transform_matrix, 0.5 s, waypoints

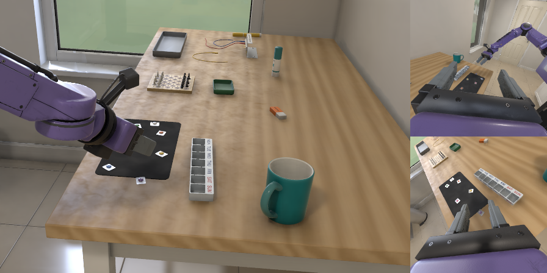R 597 -102 108, 43 69 -59, 79 -60 -12, 44. L 516 325 301, 27 -96 -7, -96 -27 -2, 94. Camera 641 -847 499, 9 89 -45, 100 -8 6
right matrix: 0.434 0.794 0.425 0.597 0.415 -0.595 0.688 -0.102 0.800 -0.122 -0.587 0.108; gripper: 0.044
left matrix: -0.003 -0.964 0.266 0.516 -0.074 -0.265 -0.961 0.325 0.997 -0.022 -0.070 0.301; gripper: 0.094

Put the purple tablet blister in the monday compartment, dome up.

right matrix: 0.503 0.728 0.465 0.604 0.505 -0.685 0.526 -0.066 0.701 -0.030 -0.712 0.043
left matrix: -0.003 -0.964 0.266 0.516 -0.073 -0.265 -0.962 0.325 0.997 -0.022 -0.070 0.301
